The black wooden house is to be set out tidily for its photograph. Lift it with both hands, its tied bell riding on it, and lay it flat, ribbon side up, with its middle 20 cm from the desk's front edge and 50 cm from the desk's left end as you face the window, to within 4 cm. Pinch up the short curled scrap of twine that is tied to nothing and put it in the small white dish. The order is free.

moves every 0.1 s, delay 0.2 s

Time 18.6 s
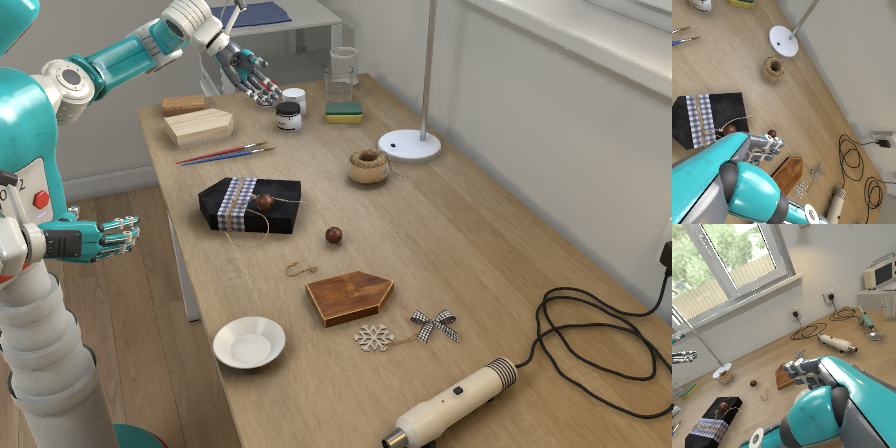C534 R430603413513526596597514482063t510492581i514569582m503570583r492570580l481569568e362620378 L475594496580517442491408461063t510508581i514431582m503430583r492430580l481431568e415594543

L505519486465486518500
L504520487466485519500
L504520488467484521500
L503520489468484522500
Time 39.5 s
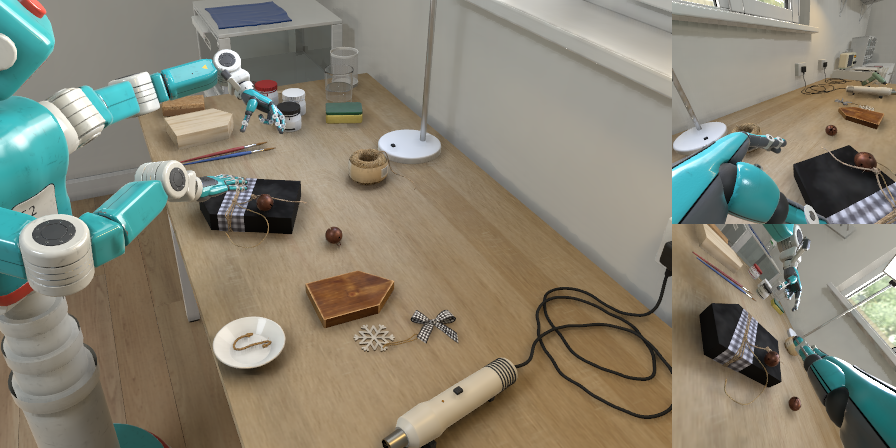C534 R448648484514597522552474582019t536569549i518595564m502601567r489596564l474580558e411619413 L462640548500566425400500500063t510507581i516432583m504430583r494474544l486475539e399622548

R498518499e504518500 L499517499e503520499
R498519499e504519500 L498519499e503522499
R498517500e504518500 L498517499e503521499
R498510500e503511501 L498509499e503515499
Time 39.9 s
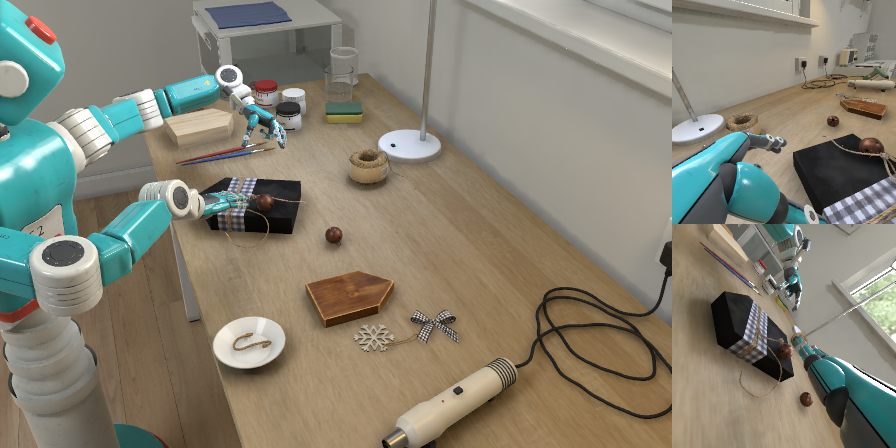C534 R447656484514597522552474582019t536569549i518595564m502601567r489596564l474580558e413627412 L462649548500566425400500500063t510507581i516432583m504430583r494474544l486475539e399631548

hold
hold
hold
hold
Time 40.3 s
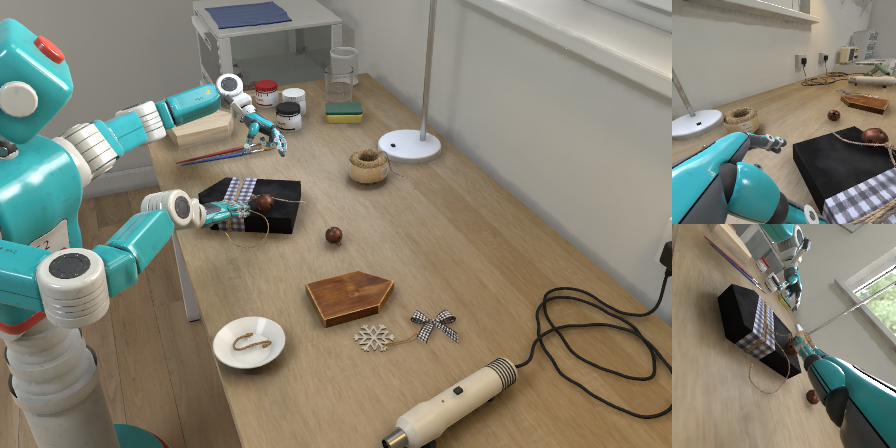C534 R447658484514597522552474582019t536569549i518595564m502601567r489596564l474580558e413629411 L462651548500566425400500500063t510507581i516432583m504430583r494474544l486475539e399635548

R499509500 L498508500
R499519501 L498517500
R498524501 L498522499
R498525502 L498524498
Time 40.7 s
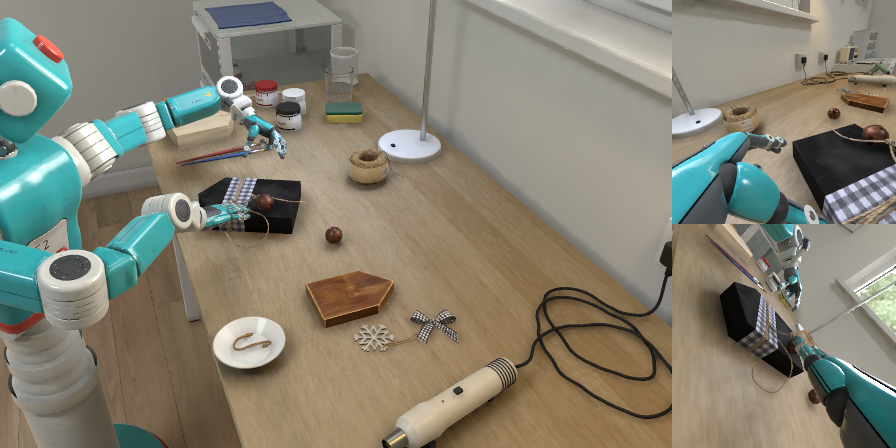C534 R447663484514597522552474582019t536569549i518595564m502601567r489596564l474580558e413632412 L462655548500566425400500500063t510507581i516432583m504430583r494474544l486475539e399636547

R499523505 L498521495501500500500
R499519508 L497517492
R499512511 L497511489
R499506512 L497505487
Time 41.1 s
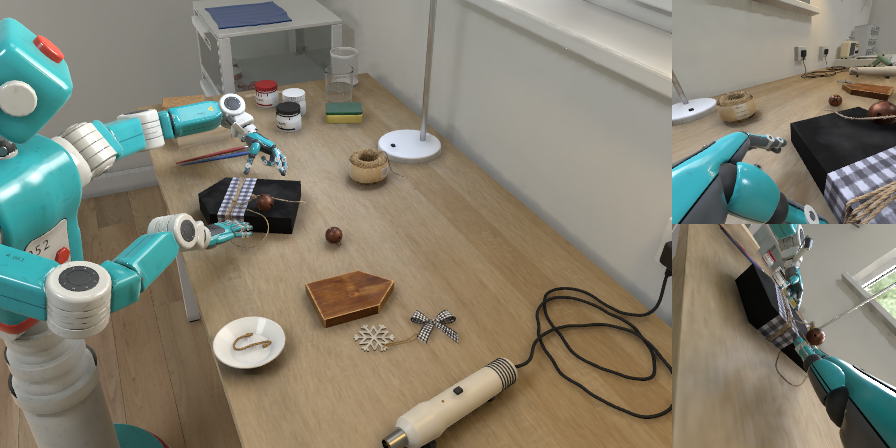C534 R448672487514597522552474582019t536569549i518595564m502601567r489596564l474580558e412637415 L461664547500567426400500500063t510507581i516432583m504430583r494474544l486475539e398639547

R500502511 L497502488
R499500508 L497499490
R498500504 L498498494
R498500502i502500501
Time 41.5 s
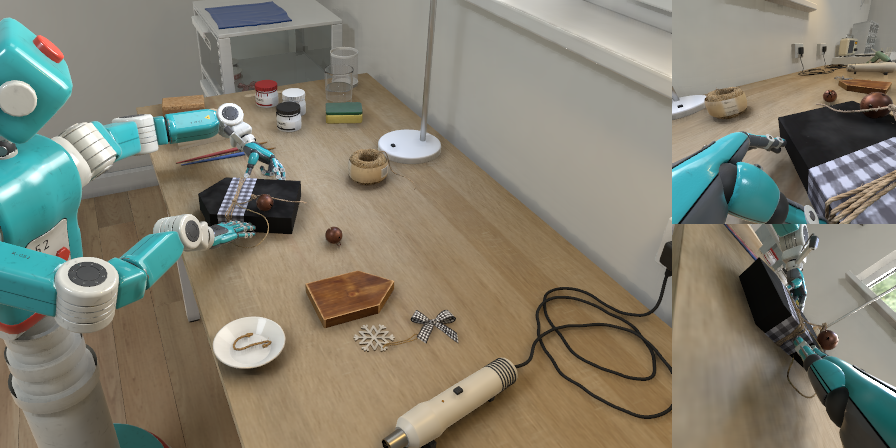C534 R448674491514597522552474582019t536569549i516594564m502601568r489596564l474580558e413639420 L461666542500567426400500500063t507508581i516431582m504430583r494474544l486475539e395640547

R499500501499500500500m502501499 Lt505500501
Ri503501499 Lt506500501
Ri504502498 Lt507500501i502499500
R498499501i504501499 Lt507500501
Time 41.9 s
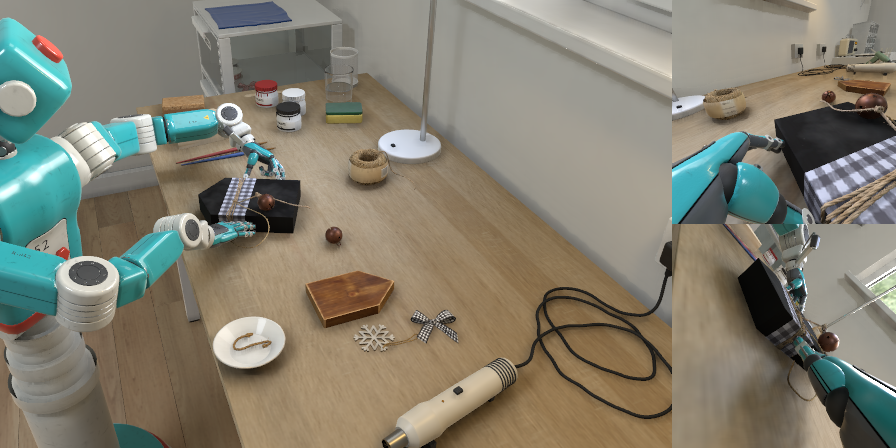C534 R448674491514596522552474581018t536569549i515594565m502601568r489596564l474580558e413639420 L461666542500567426400500500063t506508581i514431582m504430583r494474544l486475539e395640547

R498496500i504501498m503501498 L499498498t508499501i503499500
R497493500i505501498 L499495499t509499501
R497488500 L498490499499500500500t509499501
R497483500498500500500i505503496m503503497l499502498 L498486498t508498501
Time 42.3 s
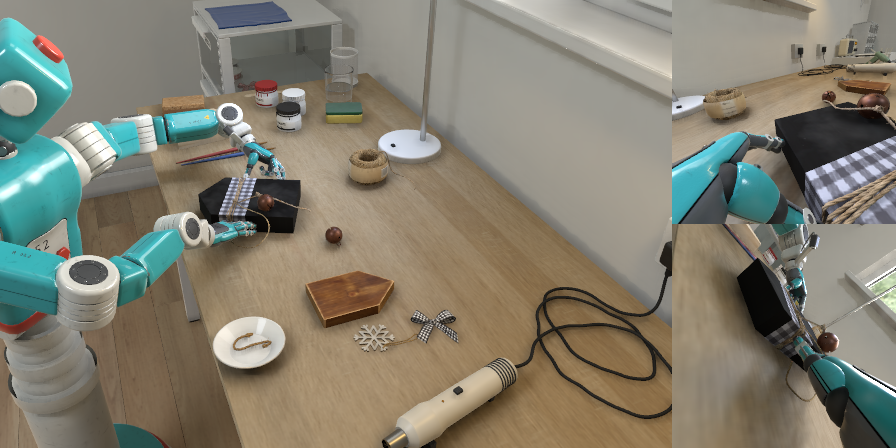C534 R448673491514597522552474581017t536569549i516592567m502599569r489596564l474580557e413638420 L461665542499567426400500501063t508509581i516430582m504430583r494474544l486475539e395640547

R497479501497499499500i505503495 L498484498498499499500t507498501
R497478502i505504495 L498483500498499499500
R496480505499499499500i505504494 L497482503t508496501i499500500
R495482508501500499500m502503496 L496483505501500500500
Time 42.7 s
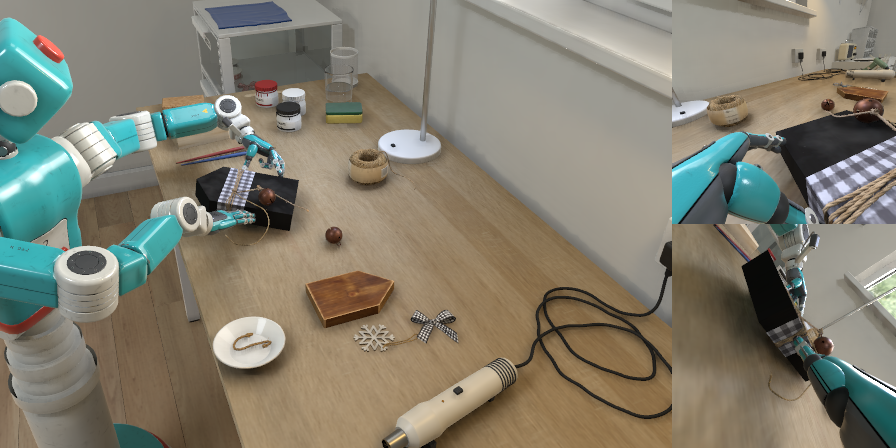C534 R448666491515597519552476582017t536569549i517592567m503600569r489596564l473582555e414633420 L461659542500565424400500500063t509510580i517430582m504430583r494474544l486475539e395639547

R493487512502500498500i505503494 L494486509504500500500t509495502
R492493515504499498500i505503494 L493489512506500500500t509495502
R492500518505499498500i505503493m501502498 L493495513507499500500t509494502
R491506519506499497500i506504492 L493500514507499501500
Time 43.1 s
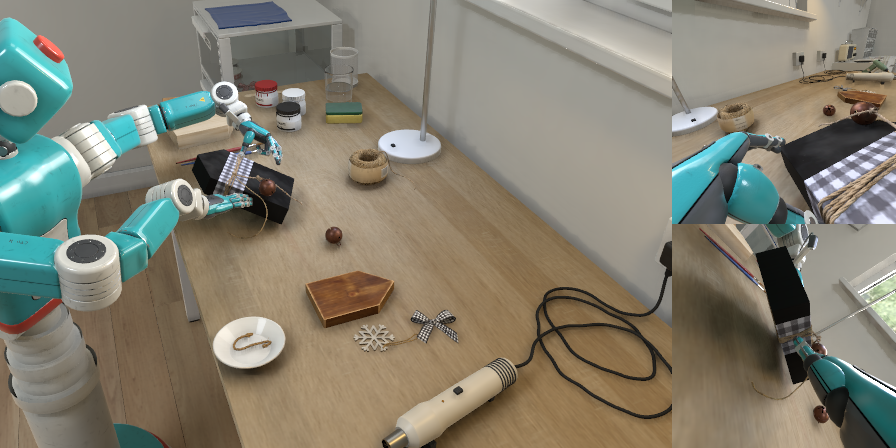C534 R446661496516596522552472581018t536569549i517593566m504601566r489596564l473582555e415631422 L459654547500569428400500501063t509510580i516430582m504430583r494474544l486475539e395636548

R491510518505499497500 L492504514507499501500t510494502
R492512517505499498500i506506490 L493506513507499500500
R493512514504499498500i506504494 L494507510505499500500
R494510510 L495507507504500500500t511494501
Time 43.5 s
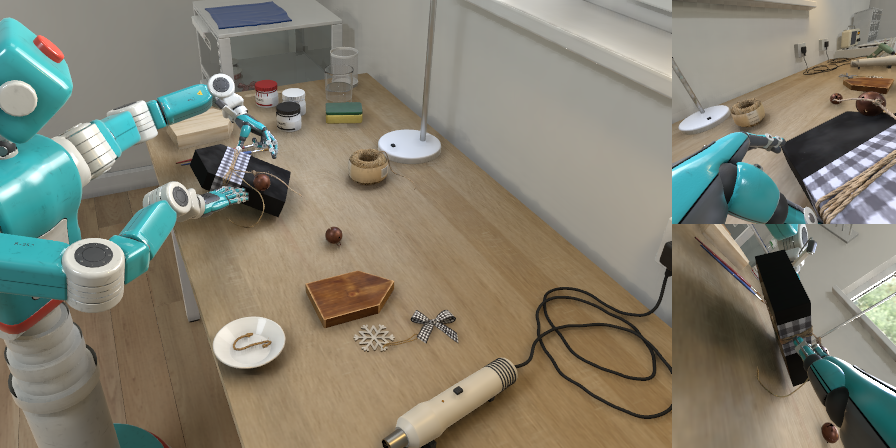C534 R444664504519593530551464578020t536569549i517594562m503603565r489596564l473582555e414637427 L456656554500576435400500500063t508508581i516430582m504430583r494474544l486475539e395635548

R495506507501499499500i506503497m501499501 L497506504
R496503504500499498500m501499502 L498504501t512495501
Ri506503498m501498502
R497500501i507502498m500498502
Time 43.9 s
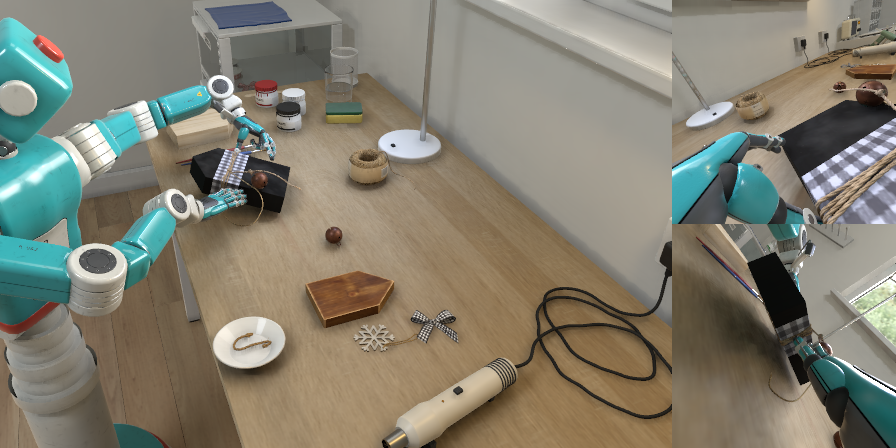C534 R443668506521592532551461577020t536569549i517596561m504603565r489596564l473582555e412641429 L455659556499578438400499501063t508507581i516430582m504430583r494474544l486475539e395635548

Lt513496501
Ri508501498
R497499500499499500500m499500500
L499499498
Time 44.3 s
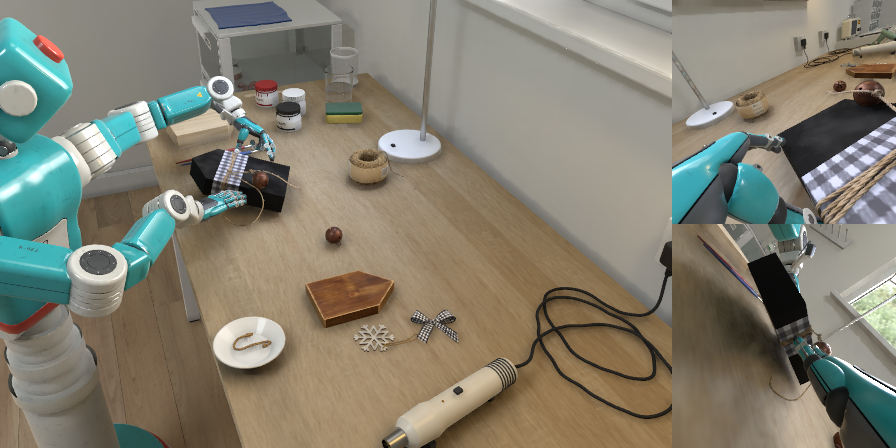C534 R443668507522592532550461577019t536569549i516595563m504601567r489596564l473582555e412641429 L455659556499578438400499501063t509508581i516430582m504430583r494474544l486475539e395635548

R498502501i509502496 L499502498t513495501
R498506501e498506504 L499505498
R497508501i509503496e497510504 L499508498
R497509501i509504495e496510504 L499509498
